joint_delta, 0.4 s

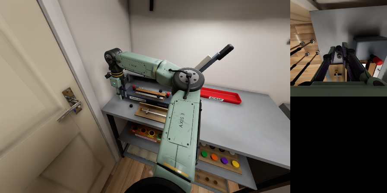R joints 15 109 -90 86 -71 92 -8, 712 276 80, 0 0 -100, 98 -19 0, 20. Torso joints 618. Base. Head 13 40. Camera 239 19 507, 75 17 -64, 22 -98 0

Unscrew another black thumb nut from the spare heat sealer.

R502488442526492436828492
